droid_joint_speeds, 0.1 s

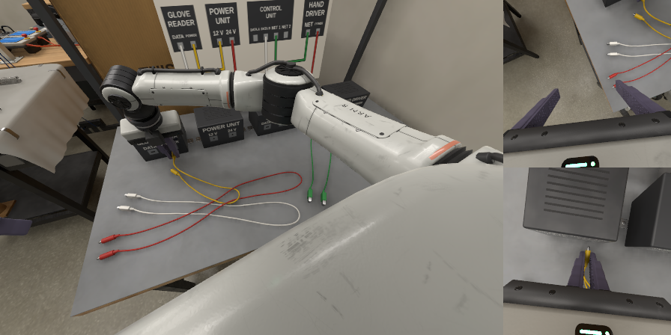R joints 86 1 -87 62 71 -86 71, 590 12 48, 26 -5 -97, -17 -98 0, 11. L joints 96 75 -77 116 96 -92 17, 435 325 172, 24 -11 -97, -42 -91 0, 128. Torso joints 274. Base. Head -29 52. Camera 136 -36 456, 54 -29 -79, -48 -88 0

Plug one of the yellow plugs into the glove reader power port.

[0.00, -0.01, 0.01, -0.03, -0.01, 0.01, -0.03, 1.00, 0.00, 0.00, 0.00, 0.00, 0.00, 0.00, 0.00, 0.00, 0.000, 0.000, 0.000, 0.00, 0.00, 0.00]
